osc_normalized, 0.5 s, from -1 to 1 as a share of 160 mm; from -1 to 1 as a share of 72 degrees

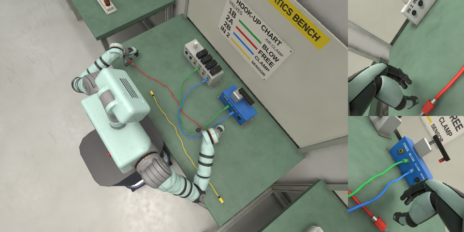R 462 -237 73, 8 -14 -99, 98 17 5, 27, tips 13 20 104, 20 59 105, 5 58 105. L 323 475 59, 2 17 -99, -98 -18 -5, 26, tips 13 -20 105, 20 -59 105, 5 -59 105. Base. Camera 58 -301 1183, 21 25 -95, 83 -56 4

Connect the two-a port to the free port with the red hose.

[-0.102, -0.018, -0.047, -0.001, 0.001, 0.019, 0.33, 0.000, 0.000, 0.000, 0.000, 0.000, 0.000, 0.000, 0.000, 0.000, -0.080, -0.017, -0.089, 0.000, 0.001, -0.007, 0.36, 0.000, 0.000, 0.000, 0.000, 0.000, 0.000, 0.000, 0.000, 0.000, 0.000, 0.000, 0.000]
